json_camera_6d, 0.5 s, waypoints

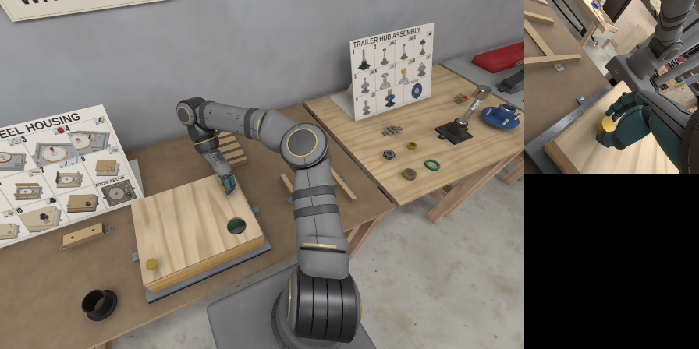R -103 26 726, 0 63 78, 54 65 -53, 30, tips 13 18 104, 18 60 105, 3 61 105. Base. Camera 1484, 0 -63 -78
{"arm": {"position": [-0.103, 0.026, 0.726], "rotation": [0.842, -0.418, 0.341, 0.540, 0.653, -0.532], "gripper": 0.030, "thumb": [0.013, 0.018, 0.104], "index": [0.018, 0.060, 0.105], "middle": [0.003, 0.061, 0.105]}, "base": [0.000, 0.000, 0.000]}

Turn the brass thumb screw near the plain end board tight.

{"arm": {"position": [-0.103, 0.027, 0.727], "rotation": [0.918, -0.307, 0.249, 0.396, 0.712, -0.580], "gripper": 0.018, "thumb": [0.013, 0.026, 0.103], "index": [0.018, 0.053, 0.105], "middle": [0.003, 0.054, 0.105]}, "base": [0.000, 0.000, 0.000]}
